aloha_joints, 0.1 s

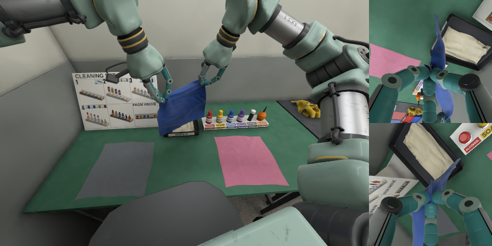R joints 112 49 -79 100 -117 113 16, 528 -236 297, 34 20 -92, -94 2 -34, 2, tips 0 -9 147, 8 6 146, -7 5 147. L joints 120 13 -89 89 -92 96 90, 460 -60 297, 9 -28 -96, 76 63 -12, 2, tips 0 8 146, 9 -5 147, -7 -6 146. Torso joints 267. Base. Head -17 43. Camera 105 -26 507, 70 -22 -68, -30 -96 0
[2.098, 0.231, -1.558, 1.562, -1.599, 1.680, 1.568, 0.01, 0.000, 0.008, 0.146, 0.009, -0.005, 0.147, -0.007, -0.006, 0.146, 1.951, 0.858, -1.377, 1.744, -2.049, 1.980, 0.281, 0.02, 0.000, -0.009, 0.147, 0.008, 0.006, 0.146, -0.007, 0.005, 0.147, 0.267, 0.000, 0.000, 0.000, -0.300, 0.750]

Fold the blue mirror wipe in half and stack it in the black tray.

[2.097, 0.210, -1.553, 1.534, -1.604, 1.670, 1.666, 0.00, 0.000, 0.004, 0.144, 0.003, -0.003, 0.144, -0.003, -0.002, 0.144, 1.956, 0.828, -1.401, 1.673, -2.063, 1.943, 0.157, 0.00, 0.000, -0.004, 0.145, 0.004, 0.002, 0.144, -0.004, 0.002, 0.145, 0.267, 0.000, 0.000, 0.000, -0.302, 0.750]
